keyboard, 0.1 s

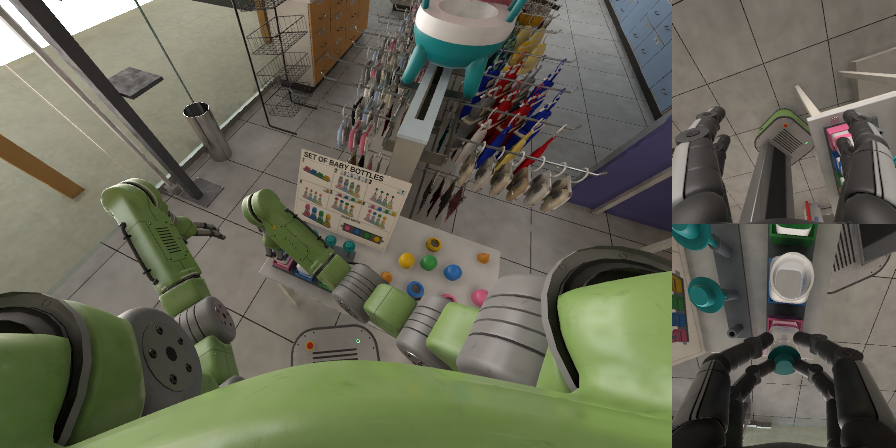R -179 708 311, 0 100 0, -31 0 -95, 21, tips 19 -19 147, 18 18 147, -18 18 147, -18 -19 147. L -424 634 278, 0 100 0, 69 0 72, 126, tips 18 74 147, 18 -74 147, -18 -74 147, -18 74 147. Base. Camera 850, 0 87 50, 100 0 0

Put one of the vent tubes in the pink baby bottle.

R> z23 thumb 0 -2 0 index 0 2 0 middle 0 5 0 ring 0 -5 0
